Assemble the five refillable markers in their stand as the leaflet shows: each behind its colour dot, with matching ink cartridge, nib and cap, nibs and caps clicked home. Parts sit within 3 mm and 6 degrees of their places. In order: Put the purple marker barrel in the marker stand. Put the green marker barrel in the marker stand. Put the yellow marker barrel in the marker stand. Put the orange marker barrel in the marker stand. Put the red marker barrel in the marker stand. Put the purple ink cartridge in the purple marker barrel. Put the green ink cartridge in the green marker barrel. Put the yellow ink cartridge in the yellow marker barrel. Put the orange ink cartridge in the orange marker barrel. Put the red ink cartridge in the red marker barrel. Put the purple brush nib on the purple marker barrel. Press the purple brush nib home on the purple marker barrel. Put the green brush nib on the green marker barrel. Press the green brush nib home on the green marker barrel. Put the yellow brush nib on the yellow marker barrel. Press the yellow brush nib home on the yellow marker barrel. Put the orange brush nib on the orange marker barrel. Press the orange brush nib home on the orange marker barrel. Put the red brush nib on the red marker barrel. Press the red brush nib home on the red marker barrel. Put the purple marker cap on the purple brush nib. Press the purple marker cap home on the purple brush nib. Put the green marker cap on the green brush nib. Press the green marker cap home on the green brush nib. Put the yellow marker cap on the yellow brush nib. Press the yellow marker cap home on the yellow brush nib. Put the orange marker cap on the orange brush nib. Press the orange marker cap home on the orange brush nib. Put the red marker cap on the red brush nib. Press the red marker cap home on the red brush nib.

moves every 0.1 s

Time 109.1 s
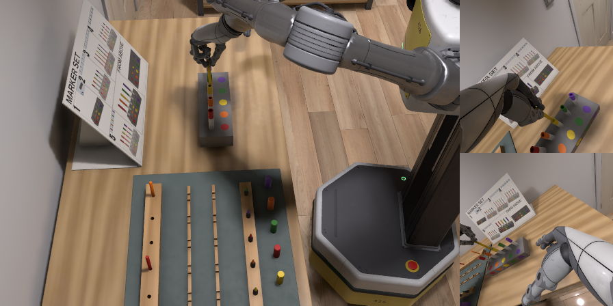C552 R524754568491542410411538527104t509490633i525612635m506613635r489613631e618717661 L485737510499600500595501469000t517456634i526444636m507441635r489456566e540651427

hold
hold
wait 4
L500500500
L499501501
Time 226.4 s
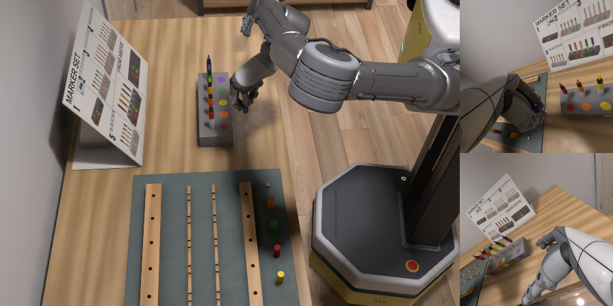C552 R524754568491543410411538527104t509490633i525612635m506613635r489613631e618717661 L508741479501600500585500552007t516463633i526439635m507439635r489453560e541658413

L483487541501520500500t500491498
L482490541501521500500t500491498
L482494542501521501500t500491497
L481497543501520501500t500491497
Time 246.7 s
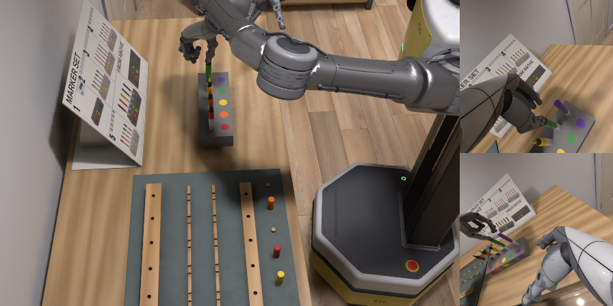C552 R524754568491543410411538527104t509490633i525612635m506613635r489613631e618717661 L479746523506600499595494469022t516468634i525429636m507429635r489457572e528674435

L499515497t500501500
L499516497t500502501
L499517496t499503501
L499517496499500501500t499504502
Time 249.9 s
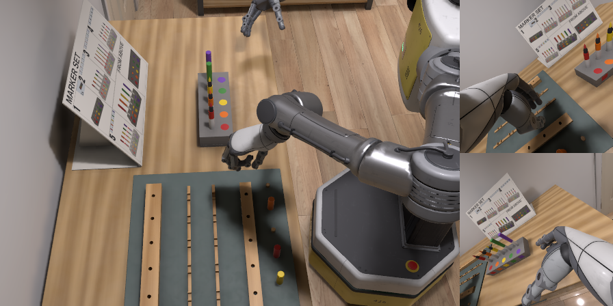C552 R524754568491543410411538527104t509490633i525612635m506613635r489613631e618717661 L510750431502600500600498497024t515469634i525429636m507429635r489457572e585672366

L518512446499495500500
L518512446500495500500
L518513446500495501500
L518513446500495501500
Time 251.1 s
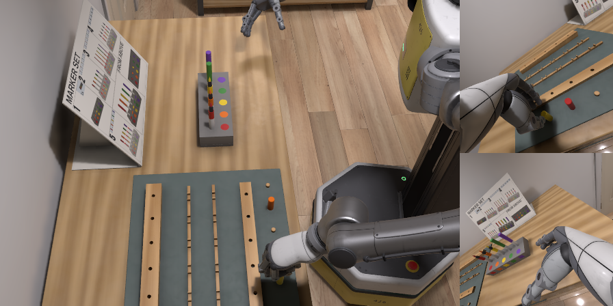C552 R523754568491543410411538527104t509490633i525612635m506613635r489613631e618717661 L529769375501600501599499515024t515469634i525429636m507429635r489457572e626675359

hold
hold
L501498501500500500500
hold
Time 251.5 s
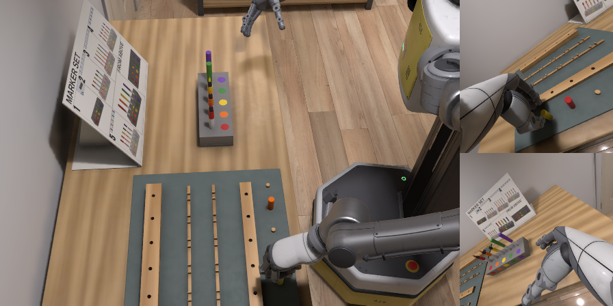C552 R524754568491543410411538527104t509490633i525612635m506613635r489613631e618717661 L529770375500600500599500515024t515469634i525429636m507429635r489457572e626675359

hold
hold
L501499500
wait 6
L501499502
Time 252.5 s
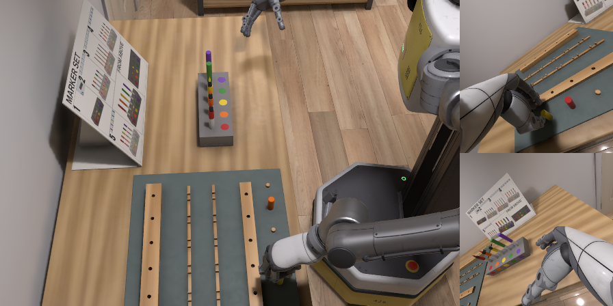C552 R523754568491543410411538527104t509490633i525612635m506613635r489613631e618717661 L529770375500600500599500515024t515469634i525429636m507429635r489457572e626675359

hold
hold
hold
L501506501
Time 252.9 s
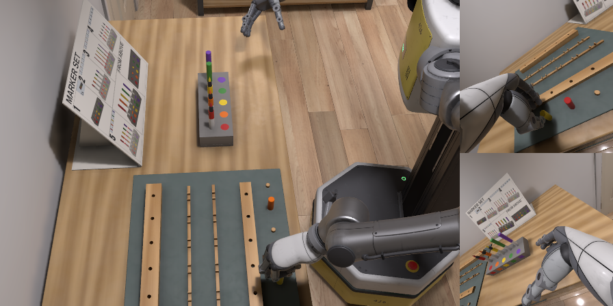C552 R523754568491543410411538527104t509490633i525612635m506613635r489613631e618717661 L529770375500600500599500515024t515469634i525429636m507429635r489457572e626675359

L501512502
L501517501
L501516500t500499500i500503500m500502500
L501511500t501496500i500506500m500505500
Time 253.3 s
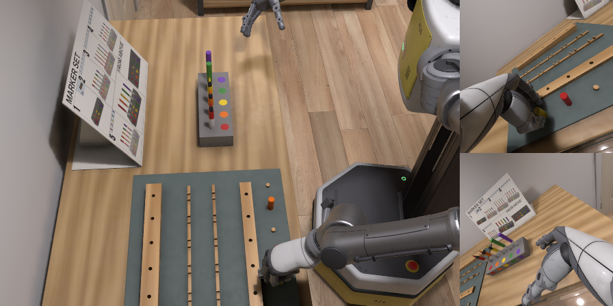C552 R523754568491543410411538527104t509490633i525612635m506613635r489613631e618717661 L529777375500600500599500515022t515469634i525431636m507430635r489457572e621675358

L501505501i500506500m500505500
Lt501496501i500506500m500505500
Lt500497501i500506500m500505500
L501499500t501496500i500506500m500505500
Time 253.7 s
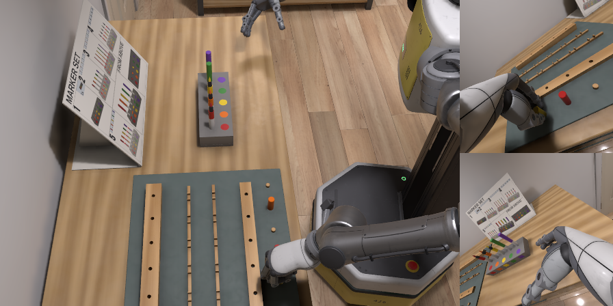C552 R524754568491543410411538527104t509490633i525612635m506613635r489613631e618717661 L529778376500600500599500515011t516465635i525438636m507437636r489457572e620675358

Lt501494500i500507500m500506500
Lt501496499i500502499m500502499
Lt501491498i499503498m500503498r500500498
L501498501t501487495i499504497m499505496r500500497
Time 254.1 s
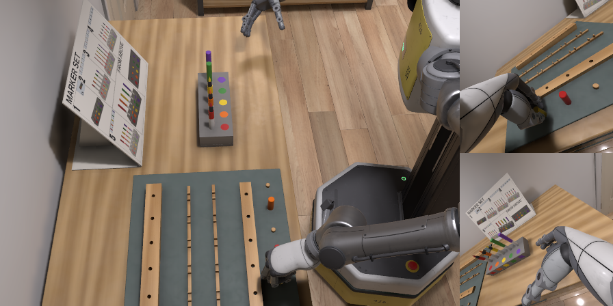C552 R523754568491543410411538527104t509490633i525612635m506613635r489613631e618717661 L529778375500600500599500515008t516463635i526440636m507438636r489457570e620675358

L501491501t501487496i499506498r500500497
L501482501t501488496r500500497e511501500
L500473505500501500500t501489497i498506498m500506498r500500497e515501500
L498468511t501489497r500500497
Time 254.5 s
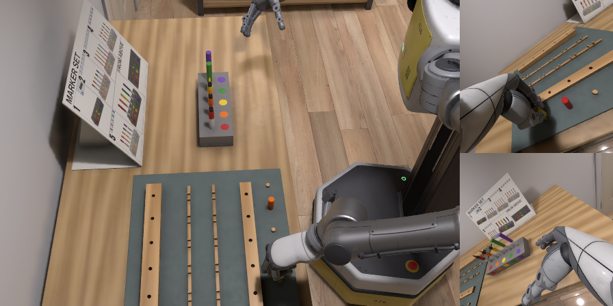C552 R524754568491543410411538527104t509490633i525612635m506613635r489613631e618717661 L529770377500600500599500515007t516462634i526440636m506438635r489457566e625675359

L493469525500503500500t501489497r500500497
L488472540500504500500t501489496r500499497
L485477550500505500500t501489496r500499497
L484481552500505500500t501489496m500506497
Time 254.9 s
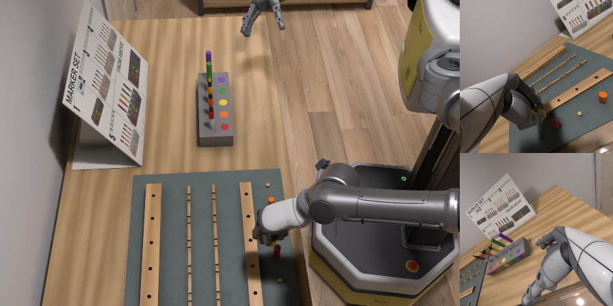C552 R523754568491543410411538527104t509490633i525612635m506613635r489613631e618717661 L523759393500600500600500509007t516462634i525440636m507438635r489456562e621675359

L484483553500505500500t500489497r500499498
L485484553500505500500t500489497
L485484553500506500500t500489497r500499499
L485484553501506500500t500488497r499498499
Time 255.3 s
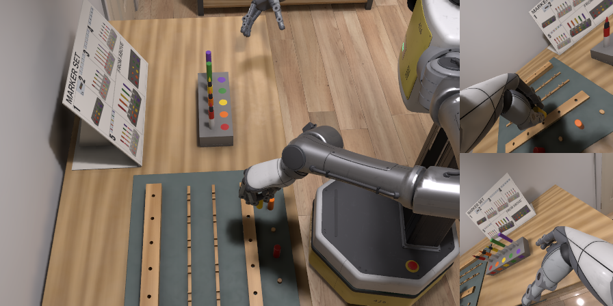C552 R523754568491543410411538527104t509490633i525612635m506613635r489613631e618717661 L516753415500600500600500501007t516463634i525441636m507438635r489455561e605674360

L485483553501506500500t500488497
L485483553500505500500t500488497e450494517
L485484552500505500500t500488496e450490521
L485483553500506501500t500488496
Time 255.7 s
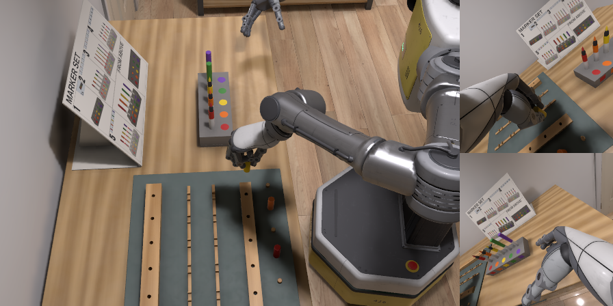C552 R523754568491543410411538527104t509490633i525612635m506613635r489613631e618717661 L509746436500600500600500494007t516462635i525441636m507438635r488453560e586672365

L485484552500506501500t500488496
L485484552500505500500t500489497
L485485553501505500500t500489497
L485486553501506501500t500489497e458491537
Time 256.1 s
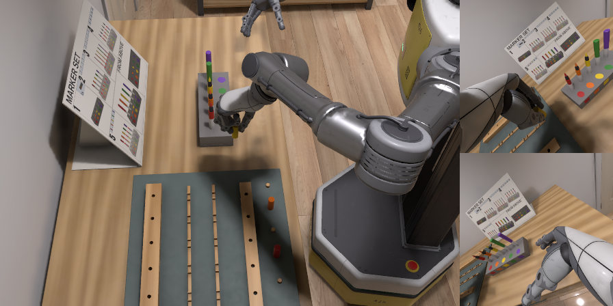C552 R523754568491543410411538527104t509490633i525612635m506613635r489613631e618717661 L502740458500600500599500486007t516462635i525441636m507438635r488453560e567668377

L485488553500506501500t500488496
L485490553500505501500t500488496
L485493554500505501500t500488497
L484495554501505501500t500489497
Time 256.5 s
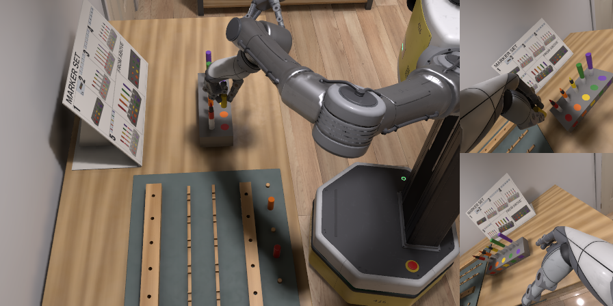C552 R523754568491543410411538527104t509490633i525612635m506613635r489613631e618717661 L494737481500600499598500478007t516462635i525441636m507438635r488453560e551665393

L484497553501506500500t500489497
L485499553501506500500t500488496e471502547
L485501551501505501500t500488496
L486503547501504502500t500489496
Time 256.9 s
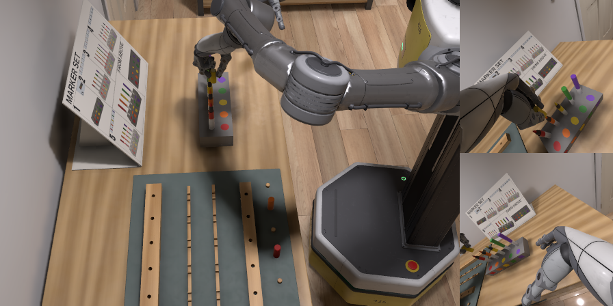C552 R523754568491543410411538527104t509490633i525612635m506613635r489613631e618717661 L487737502500600499596500471007t516462634i525440636m507438635r488453560e538666411

L490508534501503501500t500489497
L495512519501502501500t499489497
L498509505t499489497
L500503499t499488496
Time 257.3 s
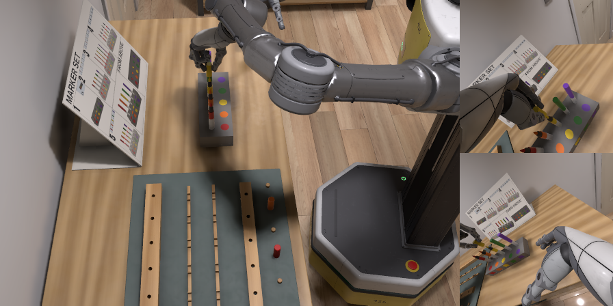C552 R523754568491543410411538527104t509490633i525612635m506613635r489613631e618717661 L485741510500600500595500469007t516462635i525441636m507438635r488453560e533669420

Lt499488496
Lt499488496
Lt499489497
Lt499489497
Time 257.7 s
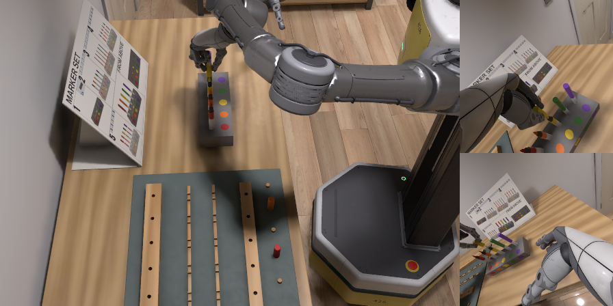C552 R524754568491543410411538527104t509490633i525612635m506613635r489613631e618717661 L485741510499600500595501469007t516462634i525441636m507438635r488453560e533669420

Lt499489497
L501499497t499488496
Lt499488496
Lt499489496
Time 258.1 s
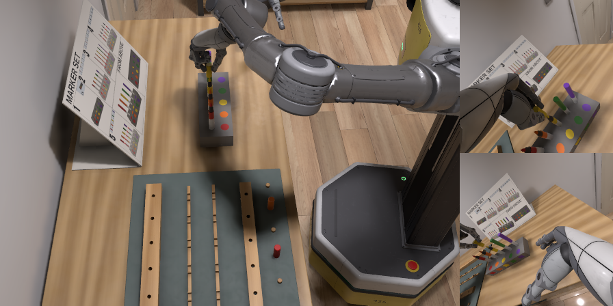C552 R524754568491543410411538527104t509490633i525612635m506613635r489613631e618717661 L485741510499600500595501469007t516462634i525441636m507438635r488453560e534669420

Lt499489497
Lt499489497
Lt499489497
Lt499488497
Lt499488496
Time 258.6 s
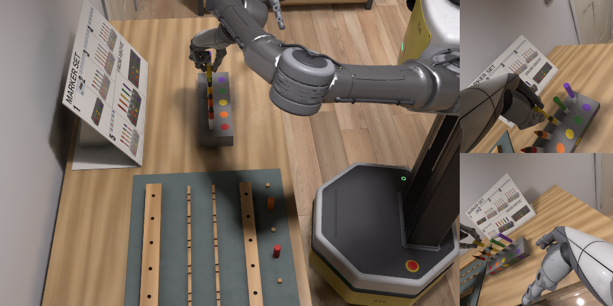C552 R524754568491543410411538527104t509490633i525612635m506613635r489613631e618717661 L485741510499600500595501469007t516462635i525441636m507438635r488453560e534669420

Lt499488496
Lt499489496
Lt499489497
Lt499489497
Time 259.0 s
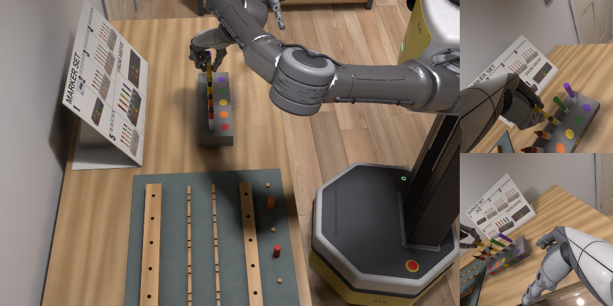C552 R524754568491543410411538527104t509490633i525612635m506613635r489613631e618717661 L485741510499600500595501469007t516463634i525441636m507438635r488453560e534669420

L501501499500500499500t499489497
L500502500500500497500t499489496
L500505500500500497500t498489496
L501509500t498489497
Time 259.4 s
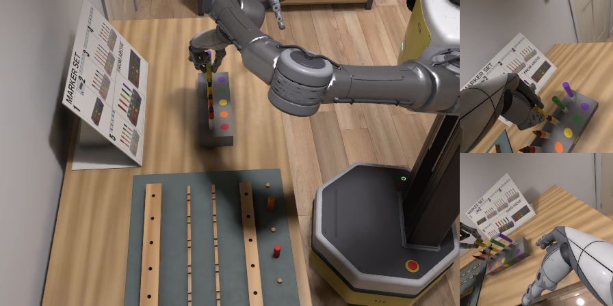C552 R523754568491543410411538527104t509490633i525612635m506613635r489613631e618717661 L485742510503600500595498469007t516462634i525441636m507438635r488453560e533670420

L502513499t498489497
L501514499t498489497
L501513499t498488496i499505498
L501511499t498488496
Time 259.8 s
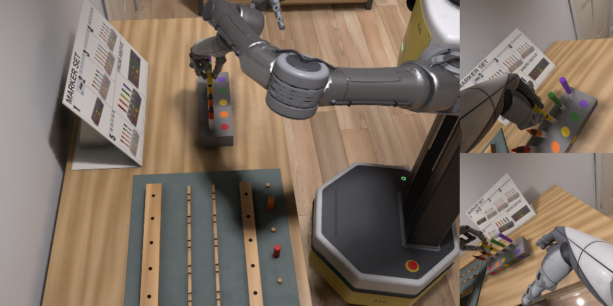C552 R524754568491543410411538527104t509490633i525612635m506613635r489613631e618717661 L485748510503600500595497469007t516462634i525441635m507438635r488453560e532673421

L501508498t498489496
L501505498t498489497
L501503499t499494499i499503499m500503499
Lt500499500i500499500m500500501
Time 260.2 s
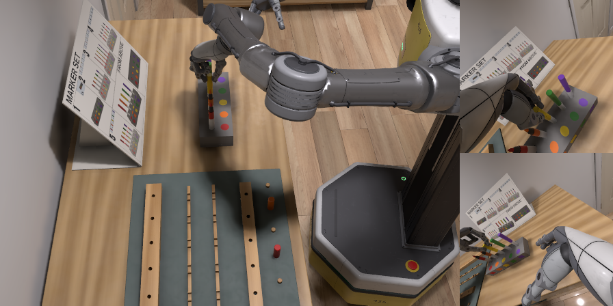C552 R524754568491543410411538527104t509490633i525612635m506613635r489613631e618717661 L485750510503600500595498469008t516463635i525440635m507438635r488453560e531674421

Lt500500499m500499500
Lt500500499i500499500
Lt500501500i500499500m500499499
Lt500501500i500499500m500499500
Lt499505500i500495500m500495500
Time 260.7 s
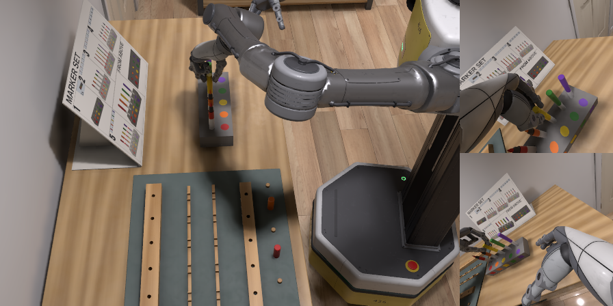C552 R523754568491543410411538527104t509490633i525612635m506613635r489613631e618717661 L485751510503600500595498469011t516465634i526438636m507436635r488453560e531674421

Lt499506500i500490500m500491500r500502505
Li500492500m500494500r500501505
Lt500501500r501501506
Lr501501506
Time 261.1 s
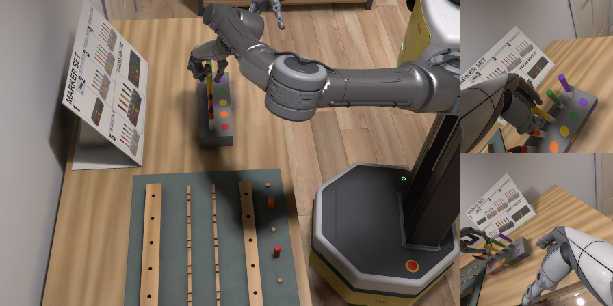C552 R524754568491542410411538527104t509490633i525612635m506613635r489613631e618717661 L485751510503600500595498469025t515470634i526429636m507429635r489455565e531674421

hold
L501495499500500499500r500501503
L501489499499500499500r500501502
L501484499499500499500
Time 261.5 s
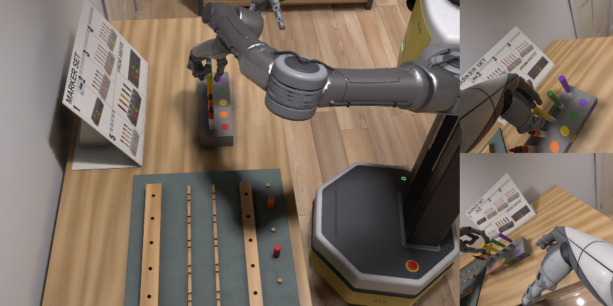C552 R523754568491543410411538527104t509490633i525612635m506613635r489613631e618717661 L485749510504600500595496469024t515469634i526429636m507429635r489456571e531673421

L500484499499500499500
L496487501
L490493502499500499500
L488499503
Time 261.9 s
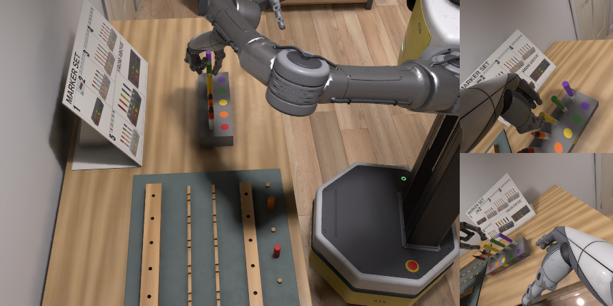C552 R524754568491543410411538527104t509490633i525612635m506613635r489613631e618717661 L483744511505600498595495469024t515469634i526429636m507429635r489457571e532672422

L489502502500500499500
L493504501
L497506499
L499509498
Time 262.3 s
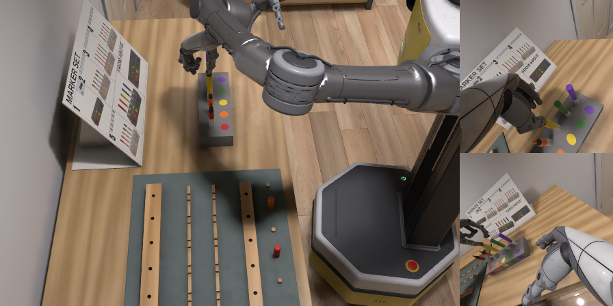C552 R524754568491543410411538527104t509490633i525612635m506613635r489613631e618717661 L479745512506600498595494469024t515469634i526429636m507429635r489457571e530674424

L500512497
L500514497
L499516497e498505503
L499517496t500502501
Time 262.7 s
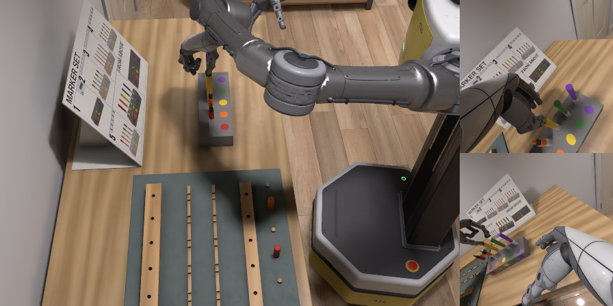C552 R524754568490542410411538527104t509490633i525612635m506613635r489613631e618717661 L479746512506600499595494469022t516468633i526429636m507429635r489457571e530674425

Lt499503502
L500513496
L501507497
L501501498t499503502
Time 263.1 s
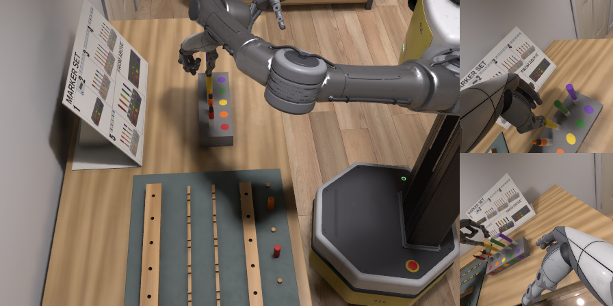C552 R524754568491542410411538527104t509490633i525612635m506613635r489613631e618718661 L479746512507600498595492469024t515469634i526429636m507429635r489457571e530674425

L502494499
L502491499t500502500
Lt500500499
Lt500499499
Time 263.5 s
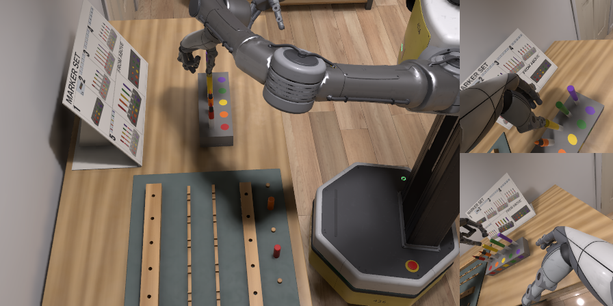C552 R523754568491543410411538527104t509490633i525612635m506613635r489613631e618717661 L479743512506600498595494469026t515471635i526429636m507429635r489457571e531672424

L502499499
Lt500499500
hold
L503497496500499500500
